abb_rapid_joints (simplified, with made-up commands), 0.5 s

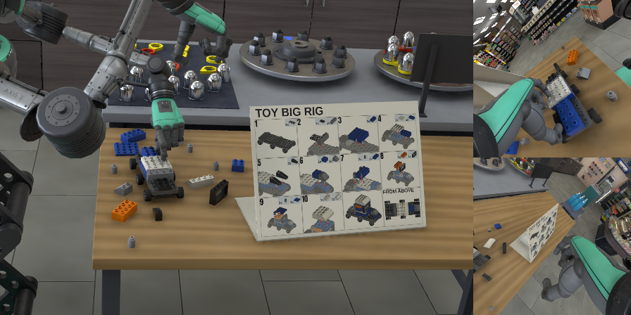R joints 78 39 -42 108 63 -101 35, 496 -132 417, 0 0 -100, 96 29 0, 36, tips 15 12 112, 15 82 114, 6 43 74, -10 40 66, -21 39 59. L joints 36 54 -49 94 100 -57 -67, 441 169 58, 4 -14 -99, -13 98 -15, 42, tips 14 -7 116, 15 -85 116, 6 -43 74, -10 -40 66, -21 -39 59. Torso joints 303. Base. Camera 344 -1588 969, 14 88 -46, 99 -12 8
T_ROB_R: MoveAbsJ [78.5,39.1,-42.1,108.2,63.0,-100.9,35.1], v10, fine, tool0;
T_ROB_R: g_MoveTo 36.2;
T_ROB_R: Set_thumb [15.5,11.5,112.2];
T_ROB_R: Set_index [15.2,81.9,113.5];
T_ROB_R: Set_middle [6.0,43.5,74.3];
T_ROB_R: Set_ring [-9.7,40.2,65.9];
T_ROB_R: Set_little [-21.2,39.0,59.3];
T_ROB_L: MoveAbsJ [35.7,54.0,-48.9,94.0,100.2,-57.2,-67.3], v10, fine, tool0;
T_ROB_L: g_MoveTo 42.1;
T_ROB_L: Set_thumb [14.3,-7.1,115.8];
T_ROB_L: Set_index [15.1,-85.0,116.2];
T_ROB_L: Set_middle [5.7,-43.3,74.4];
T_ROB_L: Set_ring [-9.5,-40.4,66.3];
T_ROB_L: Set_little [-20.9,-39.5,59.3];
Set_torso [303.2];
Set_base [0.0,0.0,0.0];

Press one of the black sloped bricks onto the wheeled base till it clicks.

T_ROB_R: MoveAbsJ [78.7,38.9,-42.2,107.9,63.0,-100.9,35.0], v10, fine, tool0;
T_ROB_R: g_MoveTo 36.7;
T_ROB_R: Set_thumb [15.4,11.5,112.2];
T_ROB_R: Set_index [15.3,82.5,113.2];
T_ROB_R: Set_middle [6.1,43.5,74.4];
T_ROB_R: Set_ring [-9.8,40.6,65.7];
T_ROB_R: Set_little [-20.8,38.6,58.8];
T_ROB_L: MoveAbsJ [39.1,53.1,-51.8,93.9,95.9,-60.9,-64.4], v30, fine, tool0;
T_ROB_L: g_MoveTo 33.4;
T_ROB_L: Set_thumb [15.9,-9.2,116.5];
T_ROB_L: Set_index [16.2,-71.3,115.6];
T_ROB_L: Set_middle [5.7,-43.4,74.5];
T_ROB_L: Set_ring [-9.6,-40.5,65.9];
T_ROB_L: Set_little [-20.7,-39.5,59.3];
Set_base [0.0,0.1,0.0];
